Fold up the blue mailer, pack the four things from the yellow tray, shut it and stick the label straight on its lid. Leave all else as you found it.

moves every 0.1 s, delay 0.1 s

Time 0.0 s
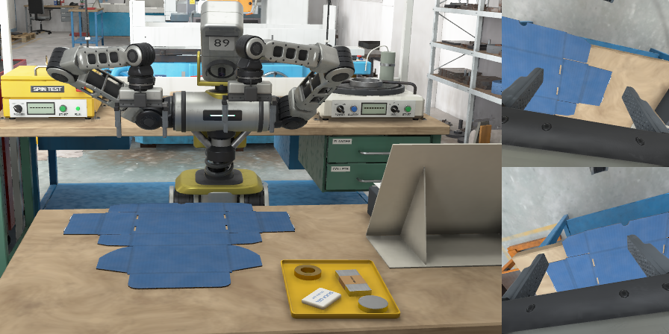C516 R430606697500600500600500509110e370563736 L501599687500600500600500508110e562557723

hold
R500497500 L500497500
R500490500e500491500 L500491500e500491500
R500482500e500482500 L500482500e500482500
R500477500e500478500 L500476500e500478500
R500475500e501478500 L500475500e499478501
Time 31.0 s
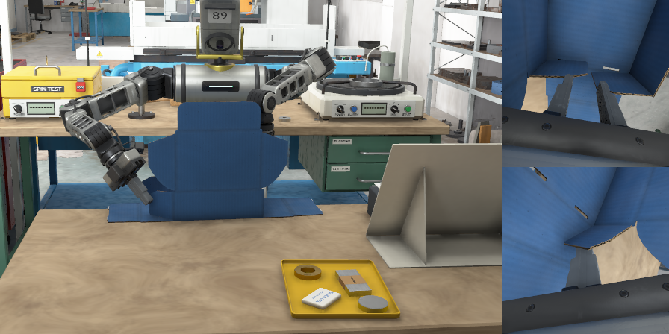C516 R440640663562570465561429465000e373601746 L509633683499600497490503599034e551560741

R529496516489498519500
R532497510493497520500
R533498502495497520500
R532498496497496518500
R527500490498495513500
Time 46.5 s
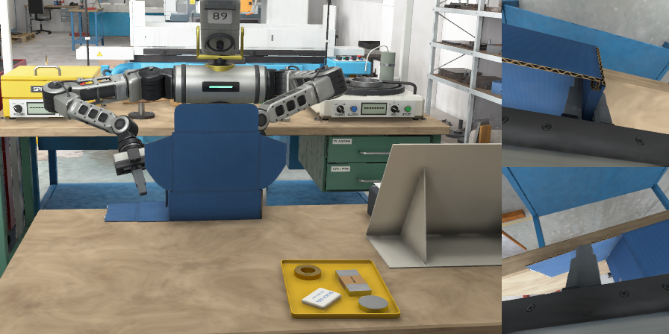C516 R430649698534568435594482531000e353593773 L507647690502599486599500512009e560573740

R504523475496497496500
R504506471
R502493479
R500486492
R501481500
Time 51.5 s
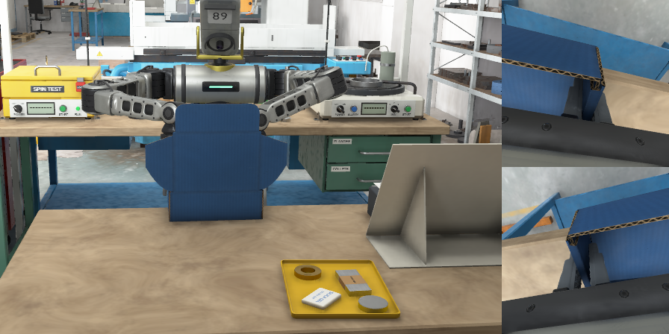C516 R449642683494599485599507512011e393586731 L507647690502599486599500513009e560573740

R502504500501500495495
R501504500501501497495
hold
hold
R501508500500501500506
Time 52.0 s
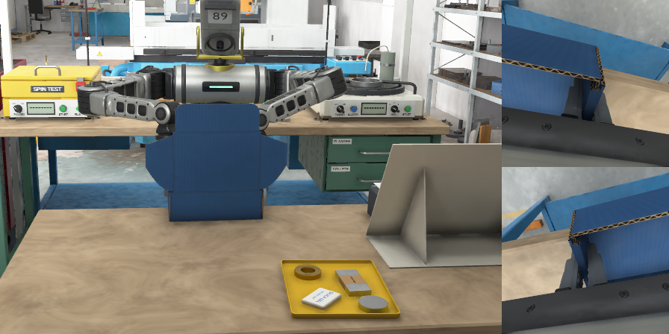C516 R450642683502599486599500513008e390587732 L507647690502599486599500513009e560573740

R501512500
R501516500
R501519500501500500506
R500522500
R500524500
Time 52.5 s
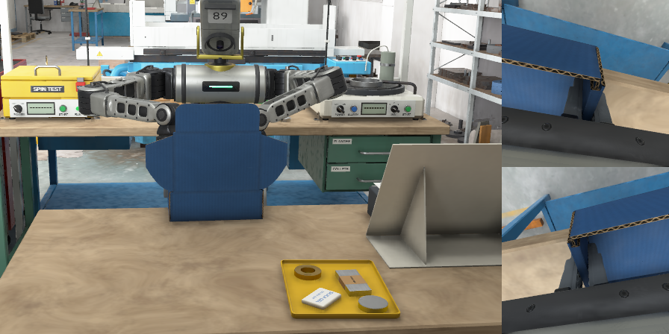C516 R450643682501599485599501513009e390587732 L507647690502599486599500513009e560573740

R500525501
R500522501502501500506
hold
hold
hold
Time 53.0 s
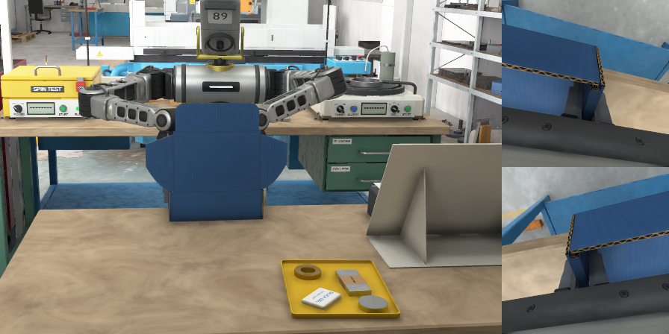C516 R450647682501599486599501513010e391589732 L507647690502599486599500513009e560573740

hold
R500506501501501499490
R500502501
R500501501
R501500500 L499499500
R501493500500500500500 L499492500
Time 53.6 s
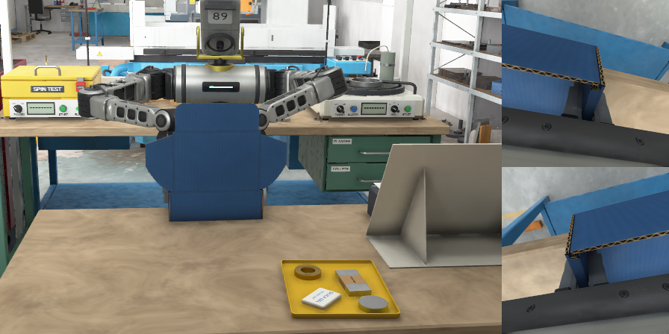C516 R450647683502599486599500512009e390589732 L507647690502599486599500512009e560573740

R501484500 L499484500
R501479500 L499479500
R501480500 L500481500
R501488500 L500488500
hold
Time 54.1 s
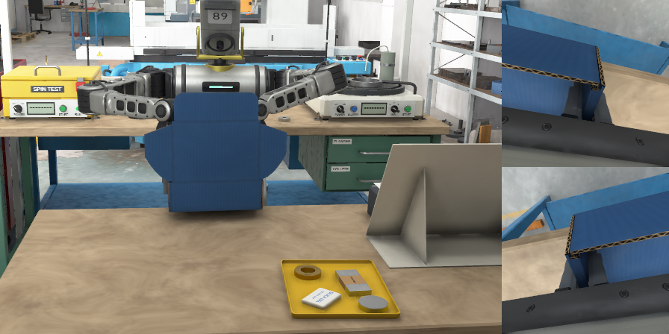C516 R450640683502599486599500512009e390586732 L507640690502599486599499512009e561569741

hold
hold
B504500498
B513500494
B525500488
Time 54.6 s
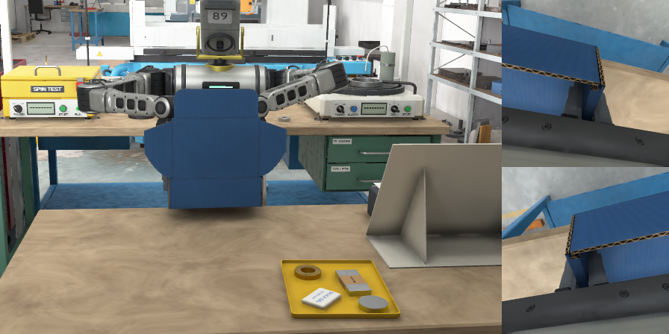C516 R449638682502599486599500512009e390585732 L506638689502599486599500512009e561569741

L499501498 B537499481
B548499475
B556499471
R500500499 B560498469
B562498469
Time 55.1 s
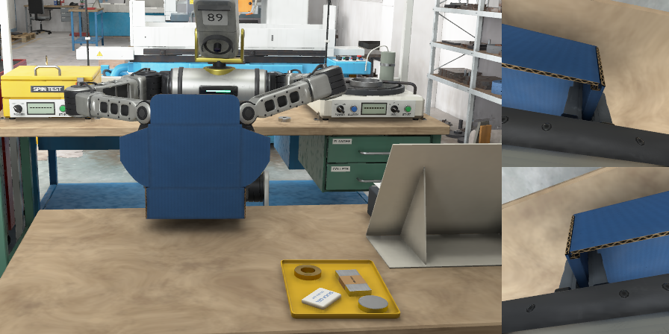C516 R439638660500599486600500503009e385585717 L496638662501599486600500503009e556569713

L498500500 B560498469
B556499471
B549499474
B540499479
B528499485
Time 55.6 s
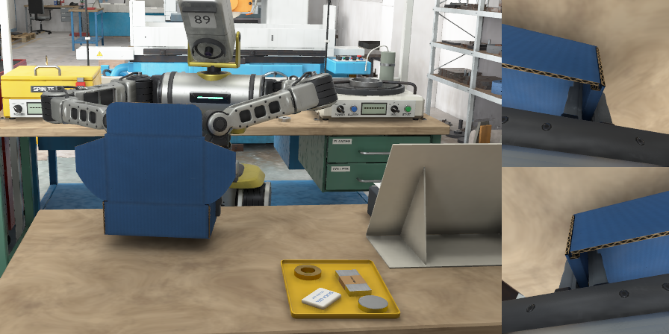C516 R423638635499599486600500492009e375585697 L480638630499599486600500492009e544569673

R502499501 L500499502 B516500492
R502499501
hold
hold
hold
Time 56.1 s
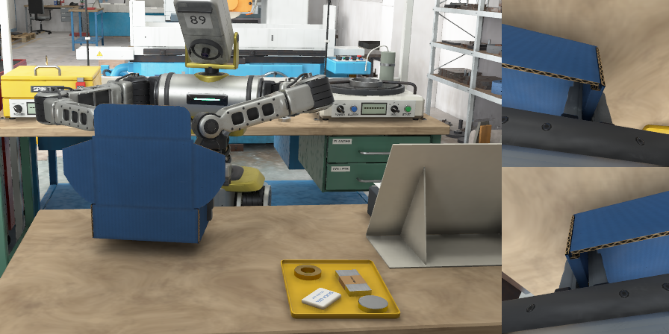C516 R420638630499599486600500491009e372585692 L477638625499599486600500490009e541569663

hold
hold
R505506511500501500500 L505506509500501500500
R510513522500502500500 L510513518500502500500
R512515526500502500500 L512515522500502500500
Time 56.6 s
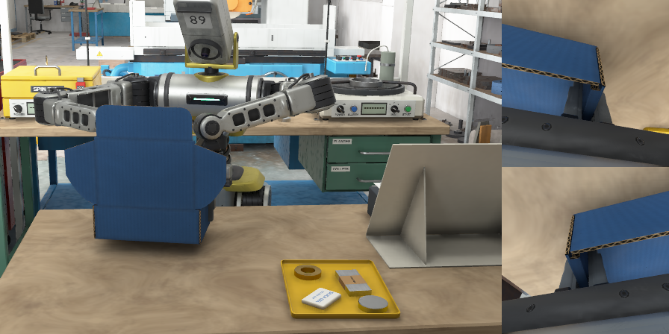C516 R420639632499599486600500490009e372586692 L477639626499599486599500490009e542569663

R511513523500502500500 L511513520500502500500
R507513514 L507513512
R502513505 L502513504
R500508501 L500508500
R500503500500500500517 L500503500500500500517
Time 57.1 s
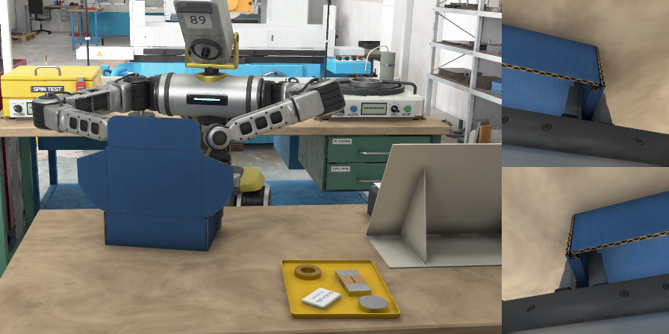C516 R425647641498599486599500487009e370589694 L482647634498599486599500487009e548571664

hold
hold
hold
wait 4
R500499501
R500499502
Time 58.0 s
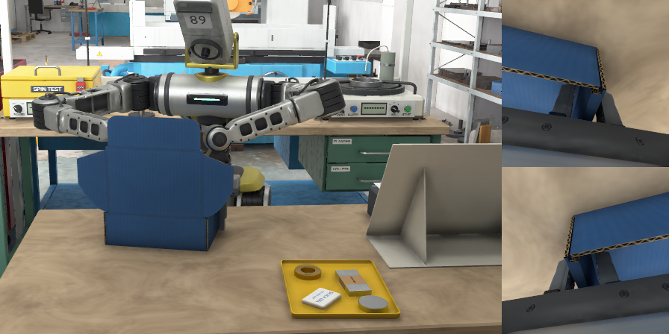C516 R425647641498599486599500487026e370590694 L482647634498599486599500487026e548572664

hold
hold
hold
R500477500 L500476500
R500455500 L501453499
R498446501 L505445500
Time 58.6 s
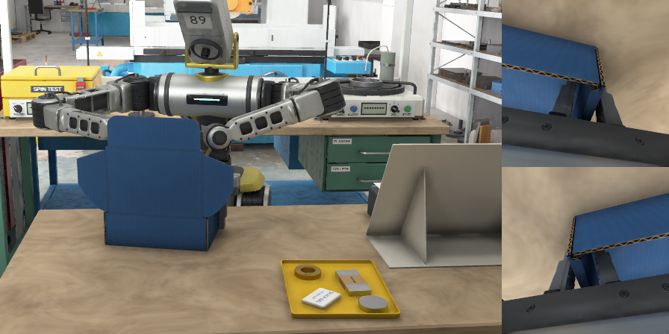C516 R425644642498599486599500487026e369588694 L482644634498599486599500487026e549570665

R492451503500502499474 L512451499e510477510
R476462506498507494500 L529465496e523484514
R461474510496512488500 L545479493e535494517
R453481512495514486500 L553486492
R452484513496514487500 L552488489500500499540
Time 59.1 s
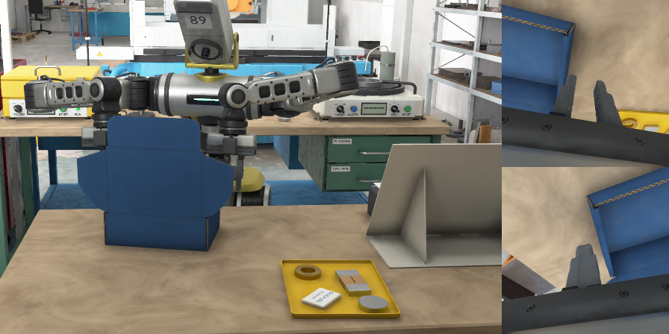C516 R417622644503599483598493480000e361580703 L491622633498599486599500487026e560561671

R452484513496513487500 L545492475500498499540
R455485511496512488500 L537495458500496500540
R471492507497508493500 L536502453499495500514
L538508454499495500500
R501499500500500500500 L541515456499495500500
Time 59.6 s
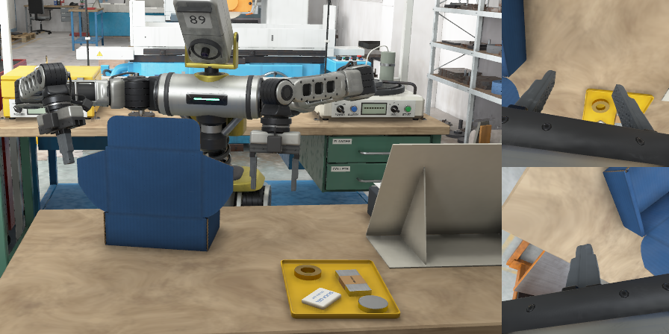C516 R392613651522593471585467459000e348582728 L518617616499599485600500492080e569564676

R501500499 L541519459498496499500e493511492
L542524464498496499500e492512491
L542527467498496500500
L542531469499496500500
L540531473499496499500
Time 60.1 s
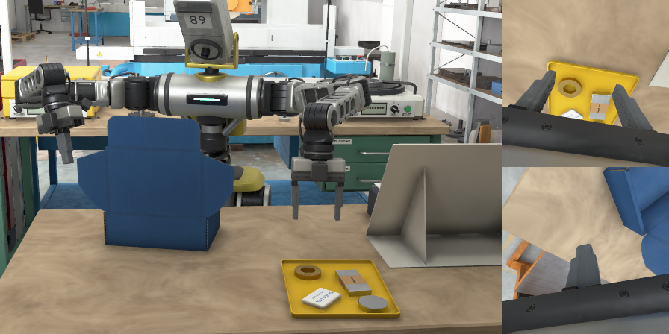C516 R392613651522593471585467459000e348582728 L541628595500599484600500500080e565571671

L524520484
L507507494
hold
hold
hold
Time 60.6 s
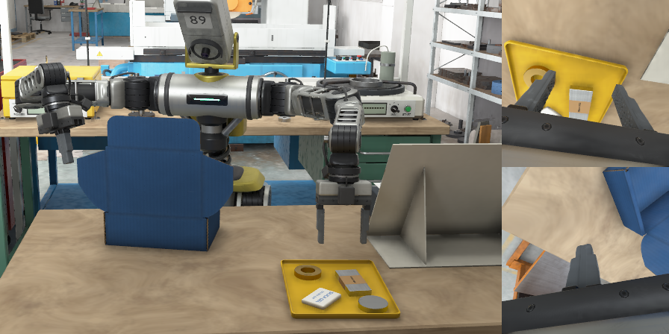C516 R392612651522593471585467459000e348582728 L552637587501599483600500503080e561578668

hold
L501514497
L501527494501499500500
L500528495502500500500
L499520498
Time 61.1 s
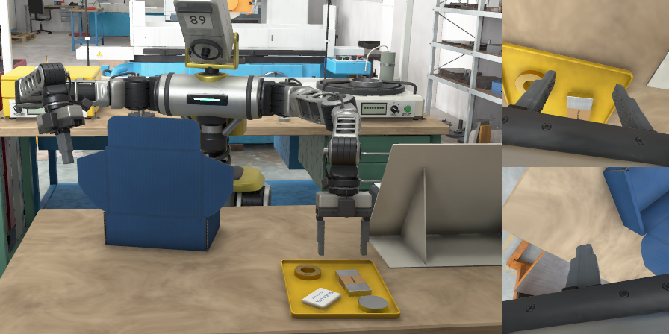C516 R392613651522593471585468459000e348582728 L552644586501599484600500504080e558581667

L500512504
L500508509
L499503513
L497501519501500501500
L496501530503500501500
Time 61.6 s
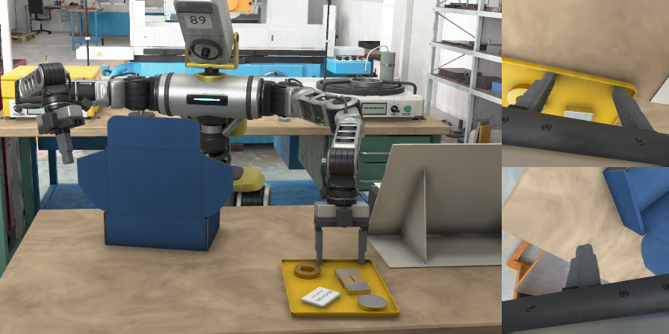C516 R392613651522593471585467459000e348582728 L551649590501599484600500504080e561583668

L495501539504501500500
L494501543504501500500
L493501543503501500500
L493501543504501500500e523493521
L493501543504501500500e520494520
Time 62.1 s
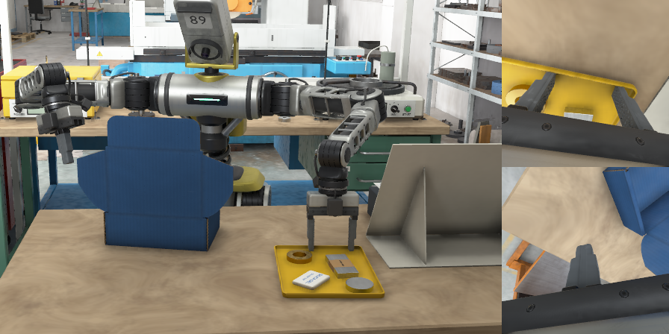C516 R392613651522593471585467459000e348582728 L548649611501599489600500503080e578579679

L494501542504501500500e519495521
L494501543504501501500
L493501543504501501500
L493500542504501500500
L494500542504501500500
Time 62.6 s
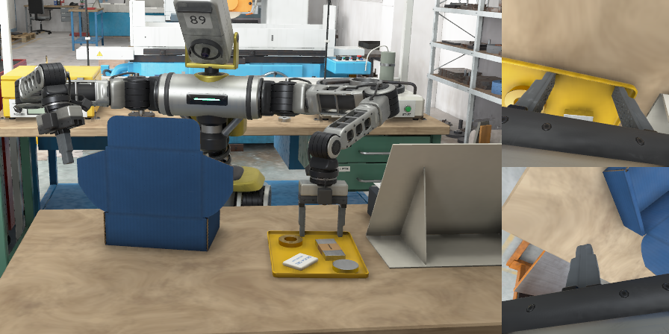C516 R392613651522593471585467459000e348582728 L546649632500600495600500502080e588577690

L494500542503501500500
L494500542504501500500
L493500542504501500500
L494500542503501500500
L494500541503501500500
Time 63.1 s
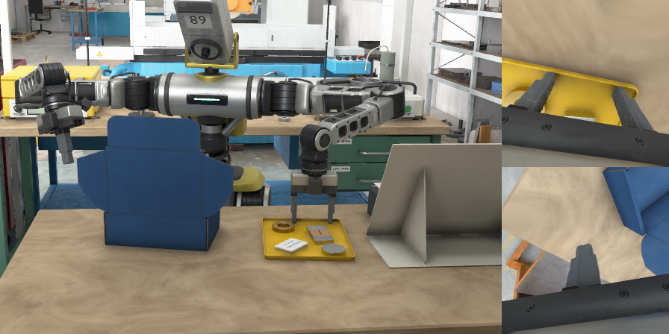C516 R392613651522593471585467459000e348582728 L542649655500600501600500501080e595580701

L495500532503501500500
L497499521503500500500
L499493509
L499485499
L500478496
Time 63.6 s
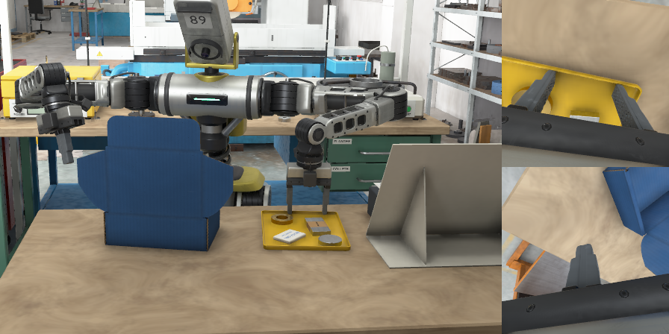C516 R392613651522593471585467459000e348582728 L540647669501600505600499500080e598581708

L500476498
L500484500
hold
hold
hold
L504488476499497500489e496490491
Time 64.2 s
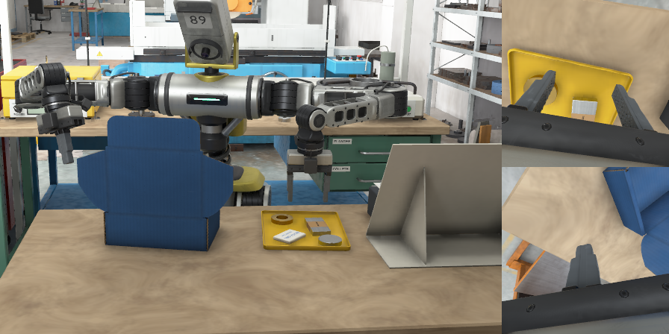C516 R392613651522593471585467459000e348582728 L540639668500600505600500500080e598580708

L508475453497494500500
L510469444496493500500
L509471449497493500500
L506482469498495500500
L502494489
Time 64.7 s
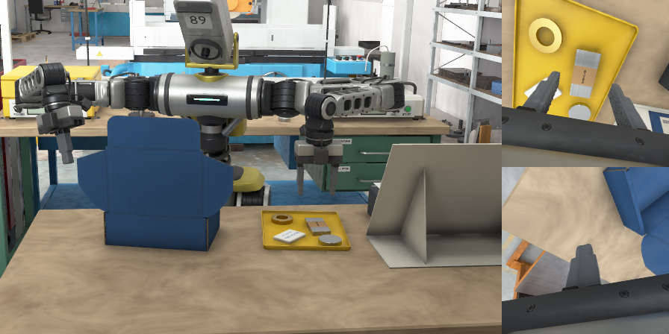C516 R392613651522593471585468459000e348582728 L544629649500600502600500509069e593574699

hold
hold
hold
hold
L500501501
hold
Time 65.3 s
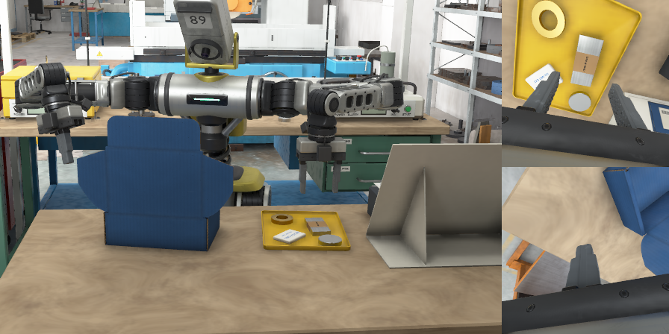C516 R392613651522593471585467459000e348582728 L544626644500600500599500512069e592573698

hold
hold
L500519500
L500537500
L501541500
L500536500e498505496
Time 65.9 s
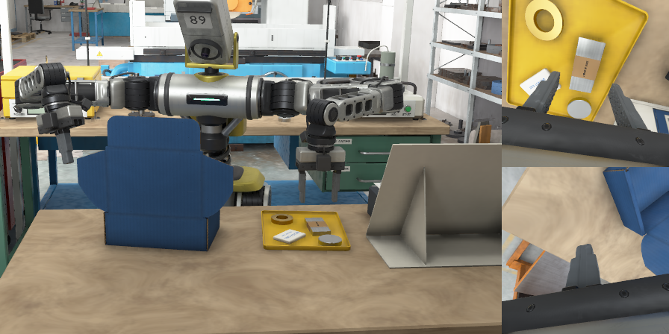C516 R392613651522593471585467459000e348582728 L544634644500600501599500512069e593575698

L500530500
L500522500
L500513500
hold
hold
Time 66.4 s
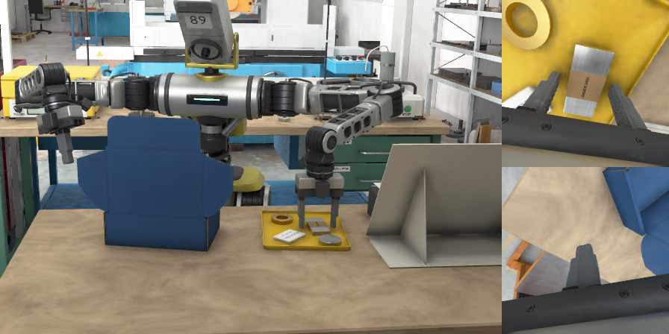C516 R392613651522593471585468459000e348582728 L544649644500600500599500512069e592578696

L500500500500500500464
hold
hold
hold
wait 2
L500482500500499500500
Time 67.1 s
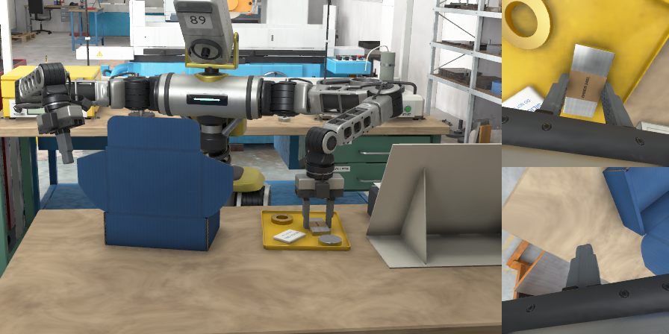C516 R392613651522593471585467459000e348582728 L544649644500600500599500512045e592578696

L500463500500496500500
L496449499499488500500
L490445499500480500500
L472456497500476500500e486479484
L455473495500474500500e477478473
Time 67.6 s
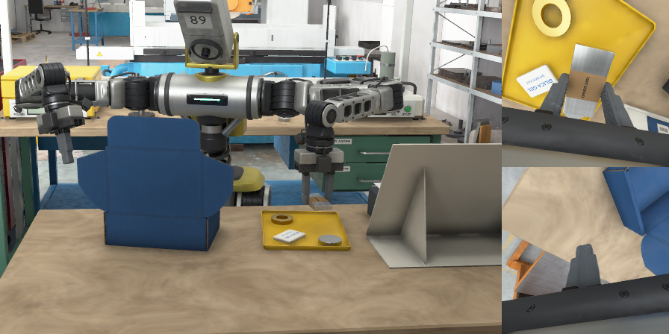C516 R392612651522593471585468459000e348582728 L543630644500600500596500529045e592574697

L445487493500474499500e469481466
L442494493500476500500e464484465
L440497494499478501500e461487467
L440498494499478501500e457487470
L441498493500477500500e453488472
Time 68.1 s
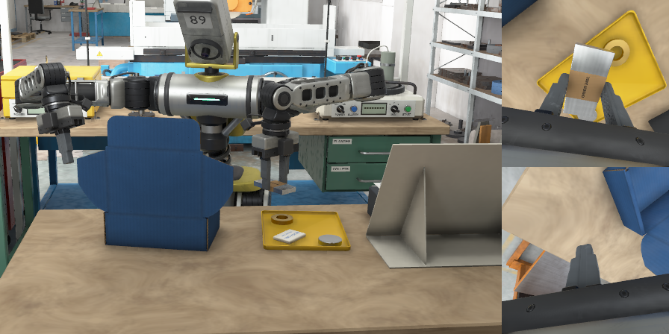C516 R392612651522593471585468459000e348582728 L517623641501600501576499565045e575564680

L441498493500477500500e451491475
L441498493499478501500e449493479
L441498494499478501500e447495483
L441497493499478500500e445496487
L443500494500478500500e445500491
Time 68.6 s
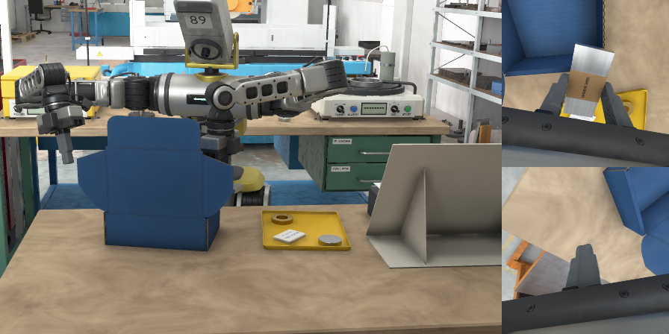C516 R392613651522593471585468459000e348582728 L482622638500600501538499593045e547559667

L456514495499483501500e458506494
L472530496499489501500
L488540497
L497542498
L501535499
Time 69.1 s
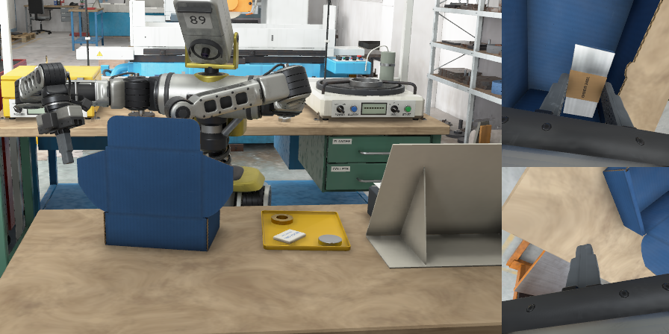C516 R392613651522593471585468459000e348582728 L461634636500600500512500599045e526565663

L501525500
L501518500
L501515500
L500509500
L500503500500500500510
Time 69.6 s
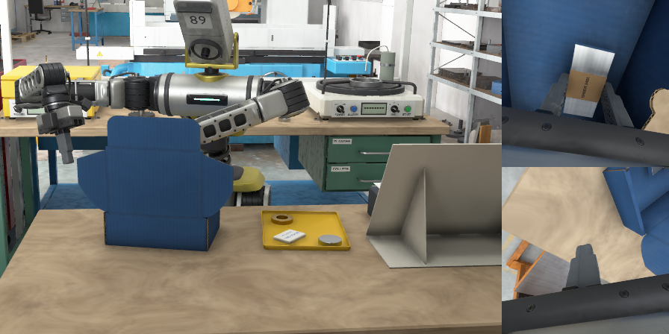C516 R392613651522593471585467459000e348582728 L461648636500600500512500599045e526572661

L500500500500500500508
hold
hold
hold
hold
L500479500
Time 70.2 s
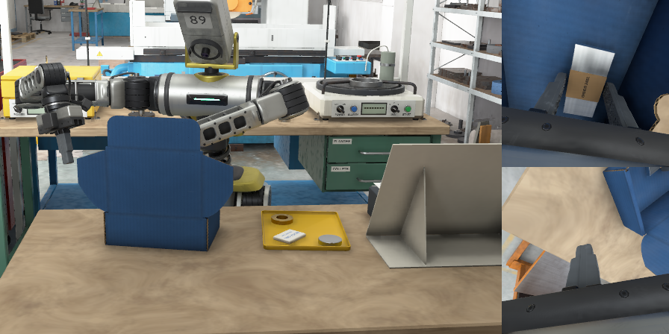C516 R392613651522593471585467459000e348582728 L461649636500600500512500599053e525573661

L501457500
L501444500
L505445503500501500523
L524461508500507500500e526476508
L544482515500513500500
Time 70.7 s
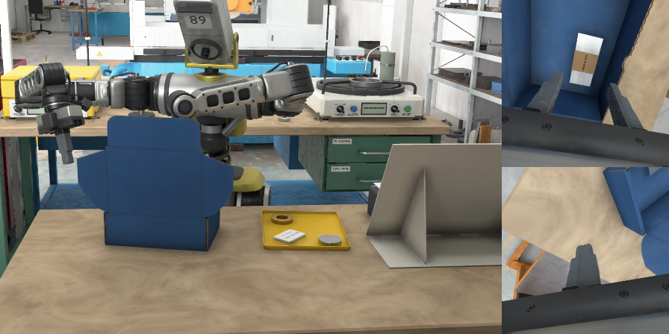C516 R392613651522593471585467459000e348582728 L463625637499600500514501599075e529562664

L554496519501516500500
L557502520501518499500
L557505520500518499500
L558505520500518500500
L558505520501518500500e553508528
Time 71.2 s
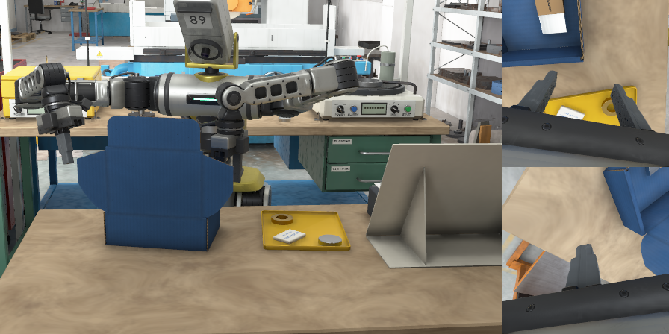C516 R392613651522593471585467459000e348582728 L493624647499600499544501590076e557560671

L558506520501518499500e550509533
L557506520501518499500
L554505519501516499500
L534503512500510499500
L512502504500504499500
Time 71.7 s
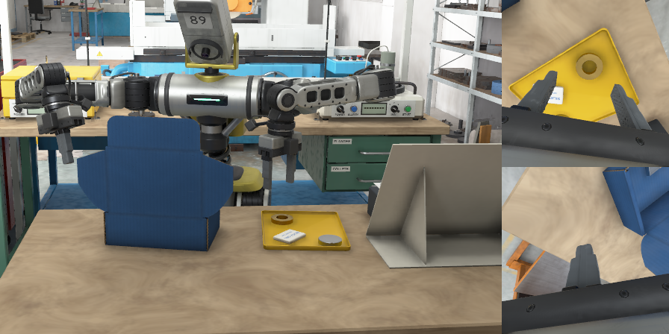C516 R392613651522593471585467459000e348582728 L521626656499600500568500573076e585567689

hold
hold
hold
hold
L499519500
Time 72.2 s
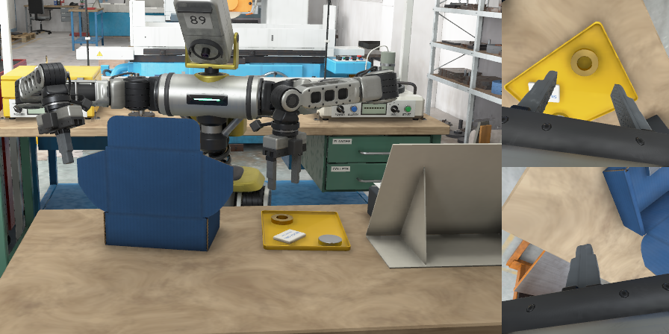C516 R392613651522593471585467459000e348582728 L524626657500600500571500570076e587568691

L499537500
L500541500
L500536500e498509495
L500530501e497507495
L500523500e498506496
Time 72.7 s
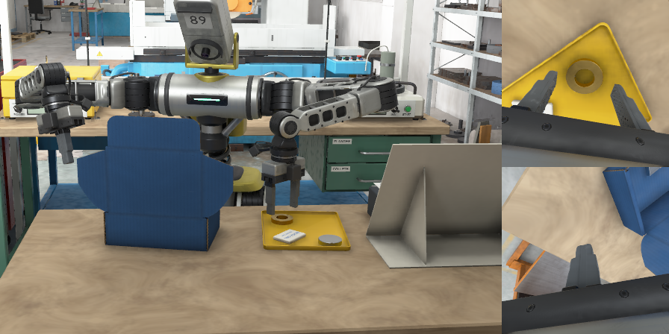C516 R392612651522593471585467459000e348582728 L524644657501600500571499570076e586573689

L500513500
hold
hold
L500500500500500500467
hold
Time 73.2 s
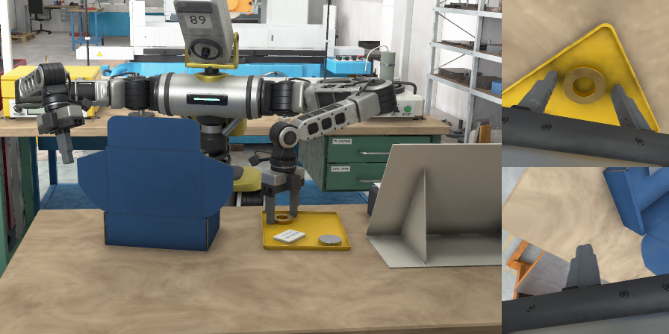C516 R392613651522593471585467459000e348582728 L523649657500600500571500570076e586574688

hold
hold
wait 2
L500482500
L499462500
L496449499500502500500
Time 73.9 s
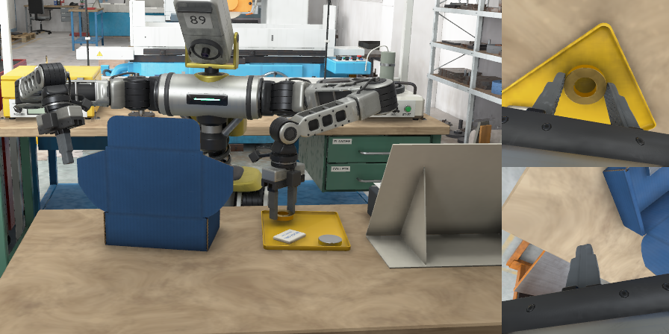C516 R392613651522593471585468459000e348582728 L523644657500600500571500571055e586574688

L489447497500503500500
L471459493501503500500e479476483
L453475490501504500500e464476470
L443489488500504500500e454482465
L441496487500503501500e450488467
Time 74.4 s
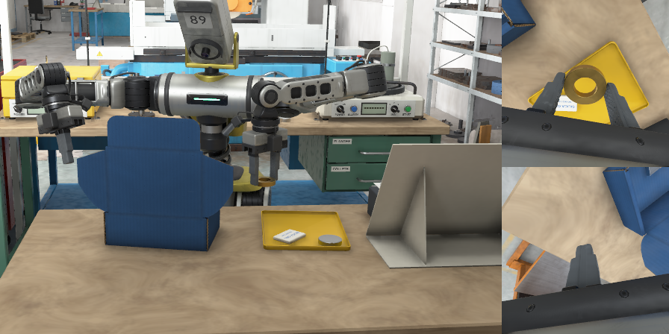C516 R392613651522593471585468459000e348582728 L508623654500600501575499566055e577563683

L441499487500503501500e448492471
L441499487500503501500e446496475
L441499487499503501500e446498480
L441499487499503501500
L441499487500503501500
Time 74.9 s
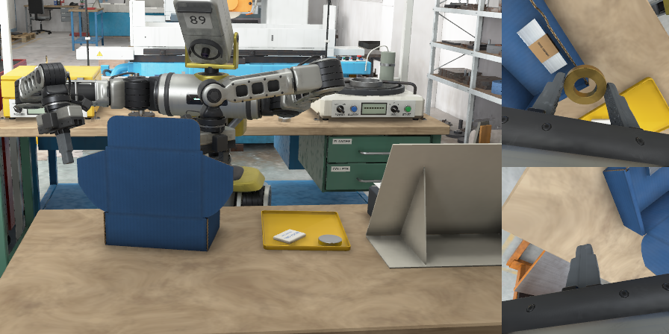C516 R392612651522593471585468459000e348582728 L476622647500600501579499562055e548559668

L441500487500503500500
L441499486499503500500
L443501487499503501500
L455514489
L469529492499501501500
